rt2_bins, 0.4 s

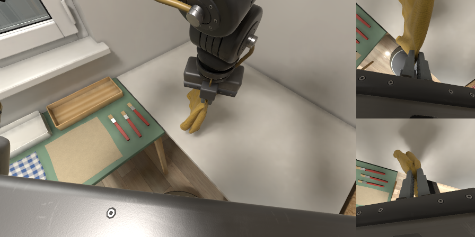R 527 -64 293, -2 0 -100, -19 -98 0, 8. L 392 -38 290, 22 -5 -97, -19 -98 0, 7. Base. Head 6 57. Camera 120 11 603, 54 5 -84, 10 -99 0

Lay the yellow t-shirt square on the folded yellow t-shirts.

0 128 127 128 128 128 128 237 128 127 128 128 128 128 237 158 128 129 128 128
